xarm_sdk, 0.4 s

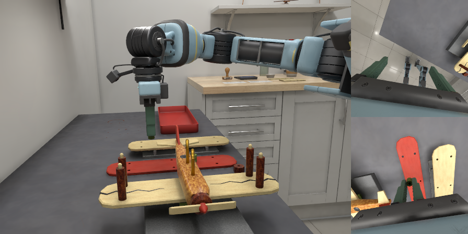R 534 -386 106, 0 0 -100, -24 -97 0, 15. L 444 169 202, 0 0 -100, 0 -100 0, 110. Base. Camera 713 254 288, -35 -91 -22, -93 36 -3
right.set_servo_cartesian([534.1, -385.6, 105.7, -179.8, -0.1, -13.8])
right.set_gripper_position(116)
left.set_servo_cartesian([444.3, 169.0, 202.4, 179.9, -0.1, 0.1])
left.set_gripper_position(850)
base.move(0.0, 0.0, 0.0)

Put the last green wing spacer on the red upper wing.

right.set_servo_cartesian([533.8, -396.2, 39.9, -180.0, -0.1, -13.8])
right.set_gripper_position(77)
left.set_servo_cartesian([444.5, 169.2, 202.4, 179.9, 0.0, 0.1])
